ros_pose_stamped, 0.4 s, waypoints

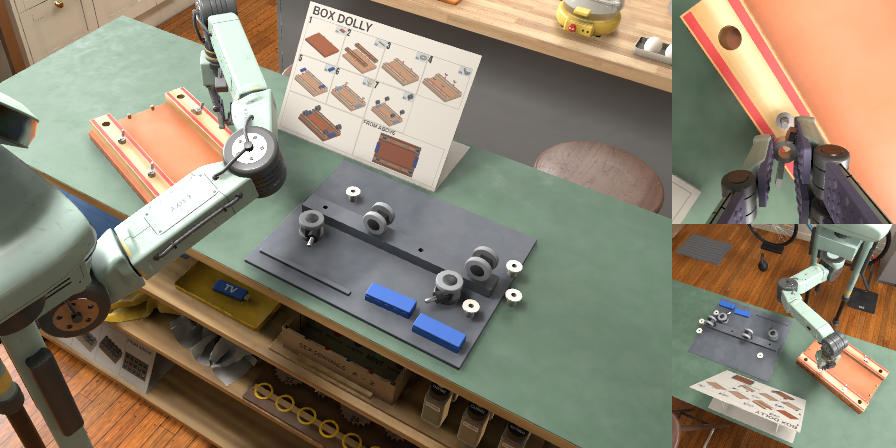R 751 196 999, 0 0 -100, -72 70 0, 13. Base. Camera -69 -778 1894, 56 45 -69, 65 -76 2
pose: {position: {x: 0.7513, y: 0.1957, z: 0.9989}, orientation: {x: 0.388, y: -0.921, z: 0.001, w: 0.001}}
gripper: {position: 0.0130}
base: {forward: 0.0000, left: 0.0000, turn_left: 0.000}

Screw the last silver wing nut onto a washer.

pose: {position: {x: 0.7503, y: 0.1946, z: 0.9759}, orientation: {x: 0.387, y: -0.922, z: 0.000, w: 0.001}}
gripper: {position: 0.0004}
base: {forward: 0.0001, left: -0.0001, turn_left: 0.000}
